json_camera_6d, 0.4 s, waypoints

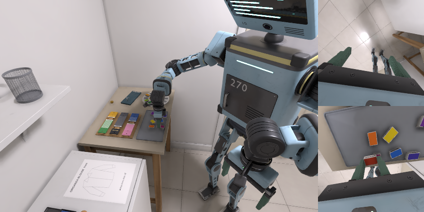R 0 115 1109, 3 82 57, 8 -57 82, 35. L 246 243 513, 3 82 57, -53 -47 70, 110. Base. Camera 786, -3 -82 -57
{"right": {"position": [0.000, 0.115, 1.109], "rotation": [-0.996, -0.023, 0.082, 0.080, -0.571, 0.817], "gripper": 0.035}, "left": {"position": [0.246, 0.243, 0.513], "rotation": [-0.847, 0.322, -0.423, -0.531, -0.474, 0.703], "gripper": 0.110}, "base": [0.000, 0.000, 0.000]}

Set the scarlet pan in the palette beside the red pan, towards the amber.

{"right": {"position": [-0.008, 0.018, 1.228], "rotation": [-0.997, -0.018, 0.076, 0.073, -0.573, 0.816], "gripper": 0.033}, "left": {"position": [0.246, 0.242, 0.513], "rotation": [-0.847, 0.322, -0.423, -0.531, -0.473, 0.703], "gripper": 0.110}, "base": [0.000, 0.000, 0.000]}
